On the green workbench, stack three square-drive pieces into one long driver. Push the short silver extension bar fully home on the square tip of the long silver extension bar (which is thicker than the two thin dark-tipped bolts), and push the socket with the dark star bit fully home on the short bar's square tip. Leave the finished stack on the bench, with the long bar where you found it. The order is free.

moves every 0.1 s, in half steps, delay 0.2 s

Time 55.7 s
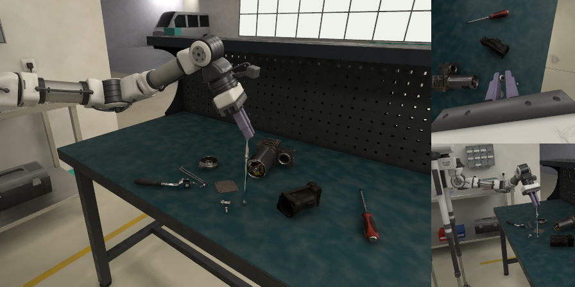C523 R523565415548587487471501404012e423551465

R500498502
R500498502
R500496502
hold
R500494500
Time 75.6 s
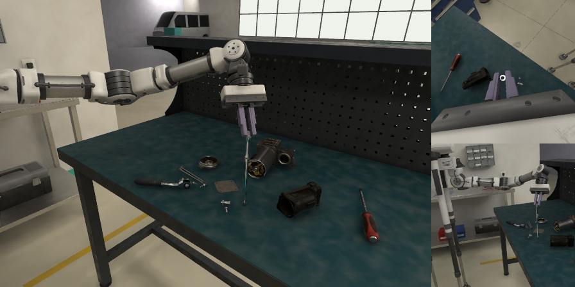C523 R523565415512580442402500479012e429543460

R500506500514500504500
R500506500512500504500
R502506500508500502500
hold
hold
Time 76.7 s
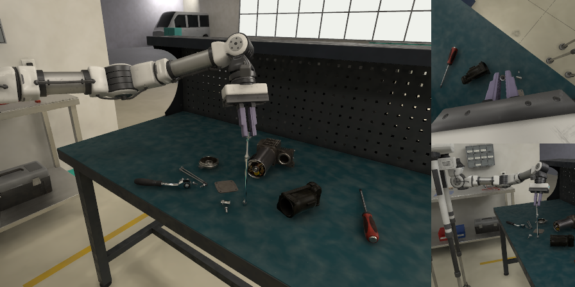C523 R523565415510587451402500479012e430539459

R500494500
R500494500
R500494500
R498492500
R498488502
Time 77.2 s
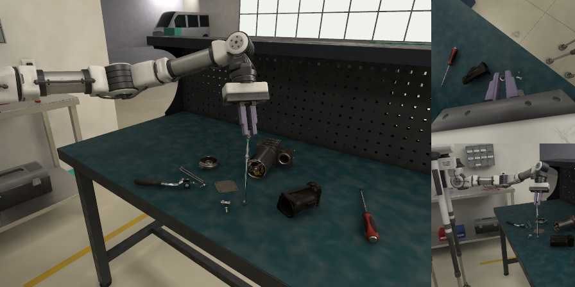C523 R523564415510587451402500479012e431539459

R502484502508502502500
R508486502516502504500
R514494502528502504500
R516506506538502506500
R518510506542502508500
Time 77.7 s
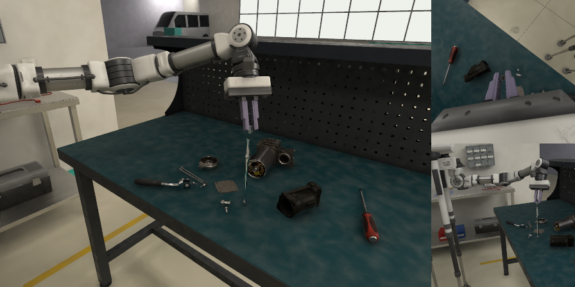C523 R524561415508592461402500481012e434532455

R518510508542504508500
R516506508536504506500
R512504506528502504500
R508502504520500502500
R506502502512500502500
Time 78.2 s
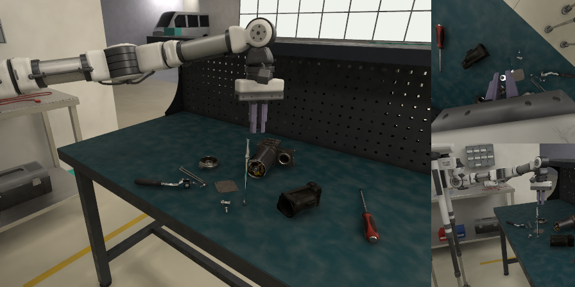C523 R528563417502600492401500483012e440524443

R504500500506500500500
hold
hold
hold
hold
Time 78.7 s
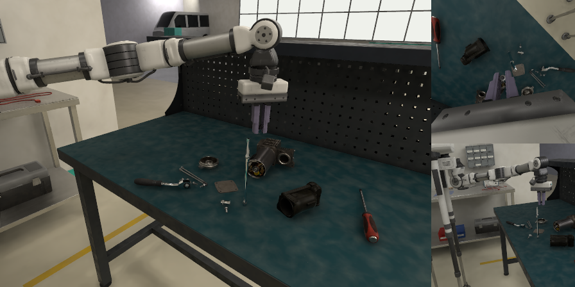C523 R529563417501600500401501483012e442522438

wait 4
R486500490500502500500
R472500480500504500500
R468500478
R474500480500502502500
R486506488
R494510498
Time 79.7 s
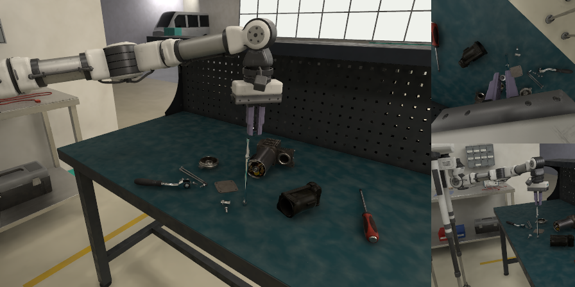C523 R524563413502600500401502485012e439523444

R498512504
R500510506
R500508504
R500506504
R500504502
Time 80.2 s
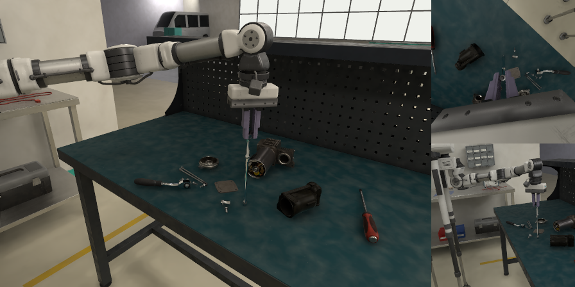C523 R523565413501600500401501485012e439524445

hold
hold
R500498498
R500496498
R500496502
hold
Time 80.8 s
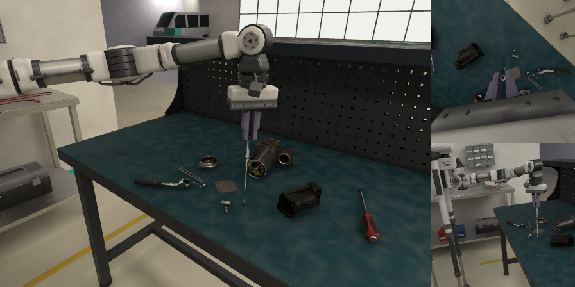C523 R523566413501600500401501485012e439525445

R498498504
R498500504
R498500504
R498500504
hold
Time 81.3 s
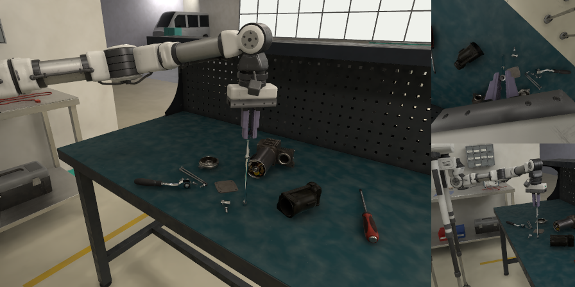C523 R522565414501600500401501485012e439525446

R500500502
R502500502
R504500502
R504500502
hold
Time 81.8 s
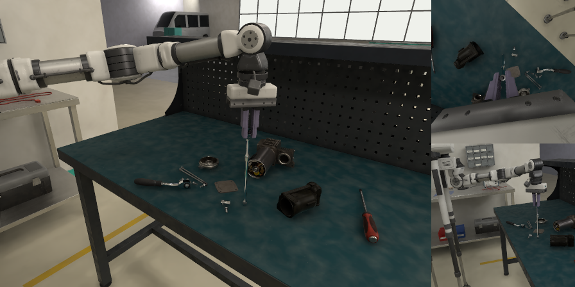C523 R522565415501600500401501485012e438525446

hold
R498500500
R498500500498500500500
R498500500496500500500
R498500500494500498500
R500500500494500498500
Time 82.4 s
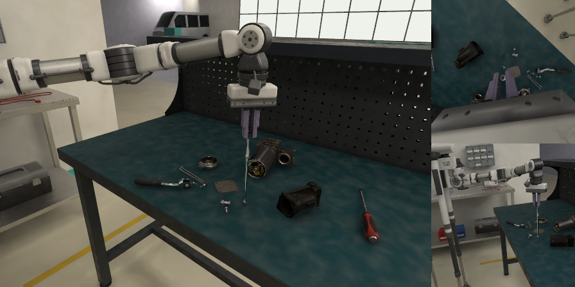C523 R523565415501600500401501485012e438525446

R500500502494500500500
R500500500492500500500
R500500500490500498500
R500500500490500498500
R500502500490500498500
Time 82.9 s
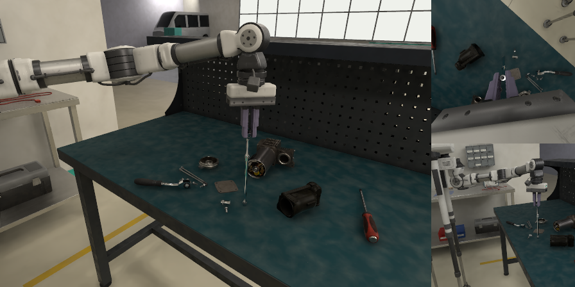C523 R522565415501600494401501485012e437526448

R500502500492500500500
R500502502492500500500
R500502500492500500500
hold
R500502500
